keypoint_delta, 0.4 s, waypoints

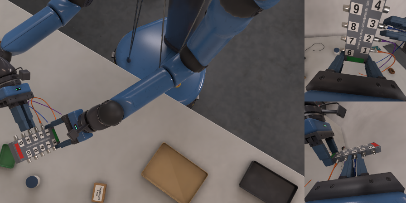R -374 958 66, 38 16 -91, -41 -86 -32, 14. L -319 1048 40, -87 41 -28, -38 -16 91, 60. Base. Camera 1326, 0 99 14, 100 0 0

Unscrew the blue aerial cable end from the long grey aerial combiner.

R501500501514475502480525497 L500500500504500492497496510 B500500500
